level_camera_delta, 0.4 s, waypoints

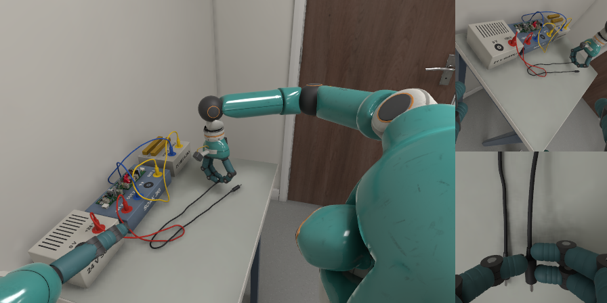R -40 539 724, 7 99 -10, -77 12 63, 4, tips 0 -12 130, 12 8 131, -12 10 131. L -202 295 224, -9 59 80, 81 -43 41, 126, tips 0 75 145, 12 -74 147, -12 -74 147. Base. Camera 574, -2 51 86, 100 3 0

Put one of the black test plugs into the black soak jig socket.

R456477483501534550496t500522481i500482487m500480486 L501499500500500500500 B499500500
